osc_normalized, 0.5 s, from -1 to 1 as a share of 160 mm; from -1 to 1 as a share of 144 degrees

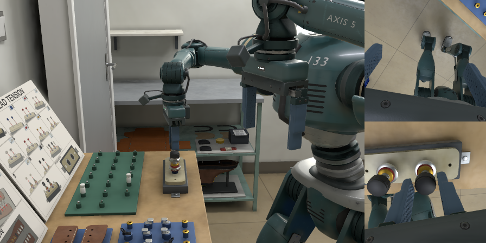R 302 -299 101, 0 0 -100, -26 -96 0, 32. L 359 211 301, 0 0 -100, 0 -100 0, 110. Base. Camera 772 729 518, -42 -86 -30, -90 44 -1

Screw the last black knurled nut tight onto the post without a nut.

[0.002, 0.001, -0.004, -0.002, -0.001, 0.360, 0.65, 0.000, 0.000, 0.000, 0.000, 0.000, 0.000, -1.00, 0.000, 0.000, 0.000]
